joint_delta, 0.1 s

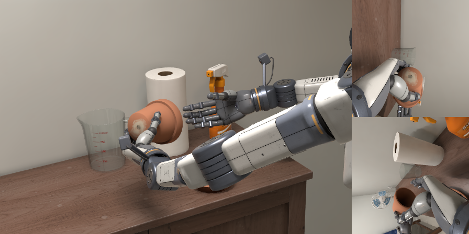R joints -20 50 7 96 139 -18 34, 475 -318 1003, 64 74 19, 69 -45 -56, 96, tips 15 -12 123, 21 106 124, 4 106 125, -13 107 122, -28 104 102. L joints 58 -3 -99 38 59 28 146, 571 -186 995, 11 -92 38, -82 13 55, 72, tips 15 -4 125, 21 -89 126, 4 -94 125, -13 -93 122, -27 -85 110. Torso joints 641. Camera 58 988 1534, 32 -87 -38, -94 -32 -5

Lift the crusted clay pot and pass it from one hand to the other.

R563484474441520421479500r500500500 L476500521506518548525485t502457492i499523498m501515499r501508500l500496499
